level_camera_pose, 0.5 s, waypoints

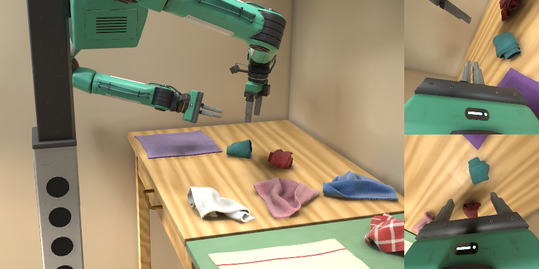R 173 541 1958, -10 99 2, 38 2 92, 90. L 58 565 2069, 95 29 12, -24 91 -34, 7. Base. Camera 846, 0 30 95, 100 0 0
R543635739490599502538502592090 L515641767595529512476591466007 B500500500

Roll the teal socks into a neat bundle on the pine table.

R542636739492600505557500582096 L515641771592537511494543410008
